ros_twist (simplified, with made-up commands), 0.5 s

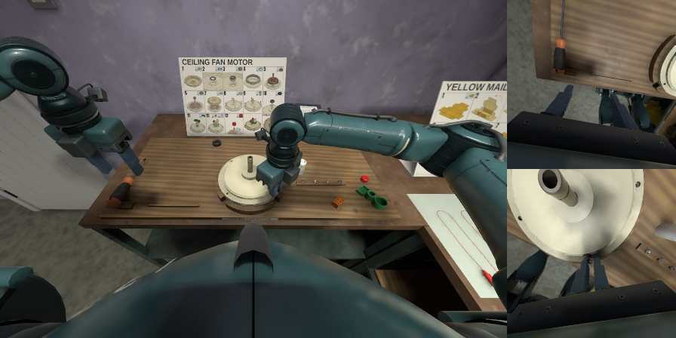R 376 -61 78, 0 0 -100, 70 -72 0, 10. L 368 303 176, 0 0 -100, -7 -100 0, 66. Base. Head 0 48. Camera 108 0 464, 67 0 -74, 0 -100 0

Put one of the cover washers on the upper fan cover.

right_twist: {linear: {x: 0.002, y: 0.003, z: -0.024}, angular: {x: 0.00, y: 0.00, z: 0.00}}
right_gripper: {position: 0.000}
left_twist: {linear: {x: 0.000, y: 0.000, z: 0.000}, angular: {x: 0.00, y: 0.00, z: 0.00}}
left_gripper: {position: 0.066}
cmd_vel: {linear: {x: 0.000, y: 0.000}, angular: {z: 0.000}}
head: {pan: 0.00, tilt: 0.00}
